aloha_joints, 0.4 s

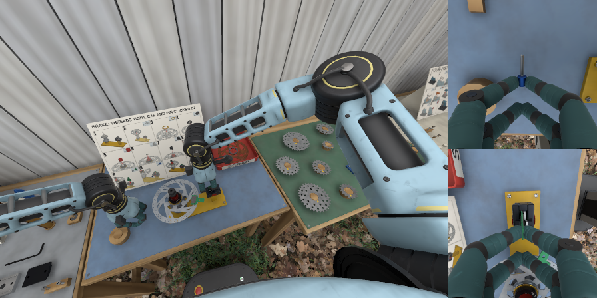R joints 108 12 -121 101 -77 62 75, 409 -14 900, 0 -2 -100, -100 -9 0, 0, tips 19 -5 129, 19 6 130, -19 5 130, -19 -5 130. L joints 93 62 -124 120 -106 62 -22, 372 251 814, 0 0 -100, 11 -99 0, 5, tips 19 10 131, 19 -11 131, -19 -5 130, -19 5 130. Torso joints 706. Base. Camera 130 -15 1403, 64 -14 -76, -21 -98 0
[1.617, 1.090, -2.170, 2.094, -1.858, 1.081, -0.387, 0.04, 0.019, 0.010, 0.131, 0.019, -0.011, 0.131, -0.019, -0.005, 0.130, -0.019, 0.005, 0.130, 1.877, 0.215, -2.112, 1.764, -1.338, 1.088, 1.315, 0.00, 0.019, -0.005, 0.129, 0.019, 0.006, 0.130, -0.019, 0.005, 0.130, -0.019, -0.005, 0.130, 0.706, 0.000, 0.000, 0.000]

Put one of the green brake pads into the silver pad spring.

[1.617, 1.091, -2.170, 2.095, -1.860, 1.081, -0.386, 0.00, 0.019, -0.005, 0.124, 0.017, 0.015, 0.116, -0.019, 0.014, 0.119, -0.019, -0.013, 0.119, 1.869, 0.211, -2.114, 1.754, -1.336, 1.089, 1.309, 0.00, 0.019, 0.016, 0.118, 0.019, -0.030, 0.099, -0.019, -0.029, 0.103, -0.019, 0.029, 0.103, 0.706, 0.000, 0.000, 0.000]
